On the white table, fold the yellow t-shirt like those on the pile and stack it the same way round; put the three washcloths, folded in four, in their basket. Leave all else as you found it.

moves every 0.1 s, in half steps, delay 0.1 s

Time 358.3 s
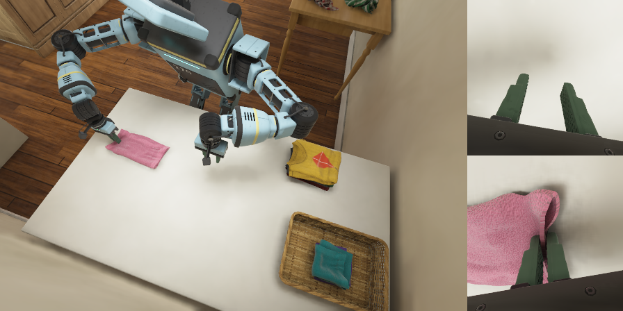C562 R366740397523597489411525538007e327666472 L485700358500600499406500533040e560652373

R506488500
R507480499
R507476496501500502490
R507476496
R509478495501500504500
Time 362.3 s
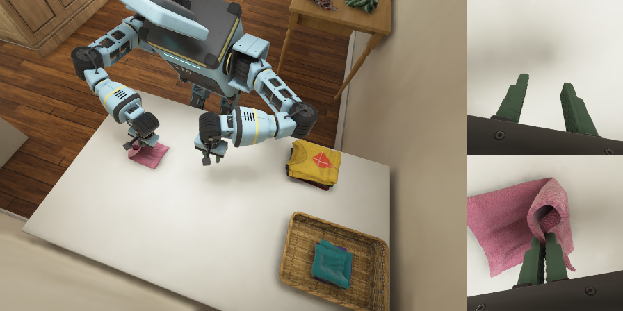C562 R404721383462591515415459534004e370649426 L485700358500600499406500533040e560651374

R526520491505500512500
R523522490505500512500
R523524490503498510500
R519524492503498510500
R518524493502500509500
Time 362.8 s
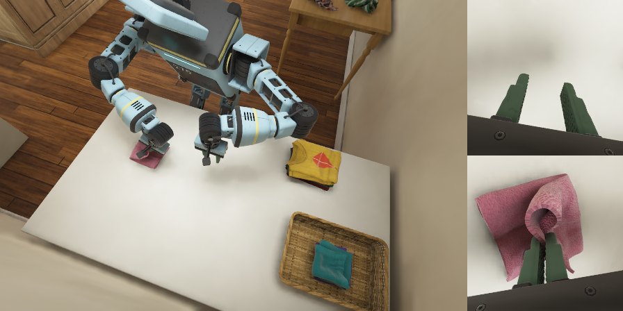C562 R411727380453586519420449531004e383654420 L485700358500600499406500533040e560651374

R516522494501500507500
R515522495502500506500
R512524495
R510522494503500503500
R509518495
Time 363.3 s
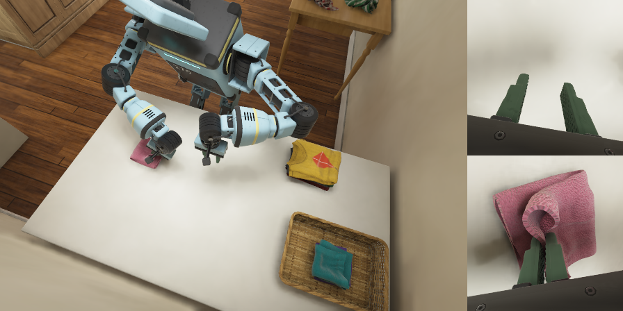C562 R414734379448583520423445531004e392660418 L485700358500600499406500533040e560651374

R506512498
R500504500498500501500
hold
hold
hold
R504500499
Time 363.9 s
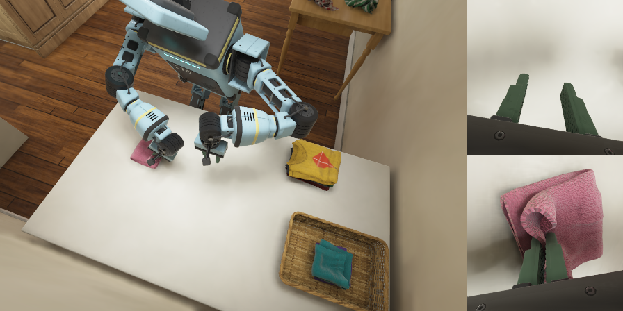C562 R415736378448583520423444531004e394662418 L485700358500600499406500533040e560651374

R507502499
R509502498500500497500
R509502498
R506502498
R506502498
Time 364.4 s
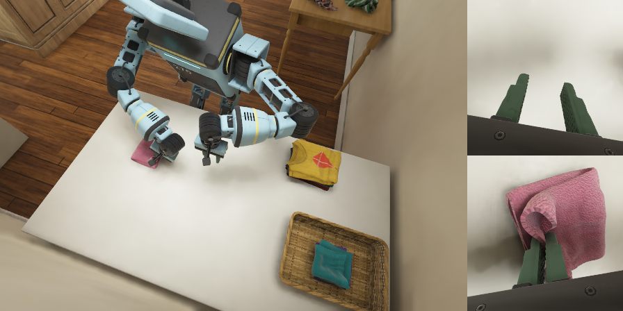C562 R417736378449583520423445531004e395663418 L485700358500600499406500533040e560651374

R504500499499500498500
hold
R500500500500500500500
hold
R500500500500500500510
